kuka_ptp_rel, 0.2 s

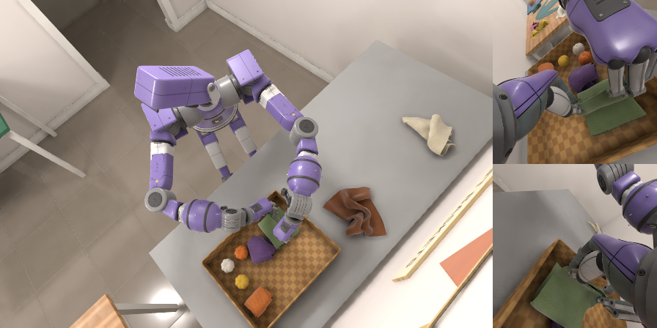R joints 106 32 -81 86 114 -58 -69, 528 9 108, 15 20 -97, -31 94 15, 0, tips 18 43 123, 21 59 126, 5 56 125, -13 52 122. L joints 108 19 -74 59 91 -72 -37, 628 36 108, -4 14 -99, -30 94 15, 0, tips 15 -41 125, 17 -57 127, 4 -47 124, -13 -47 121. Torso joints 387. Base. Camera 900 -9 1311, -46 2 -89, 42 89 -19

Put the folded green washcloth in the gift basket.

R: PTP_REL {A1 -3.08, A2 -1.49, A3 0.60, A4 -1.46, A5 0.61, A6 2.01, A7 -2.02}
R: GRIP(0.2)
L: PTP_REL {A1 -0.27, A2 0.35, A3 -2.35, A4 -0.76, A5 -0.14, A6 -0.11, A7 -0.44}
SET_torso({t1 1.0})
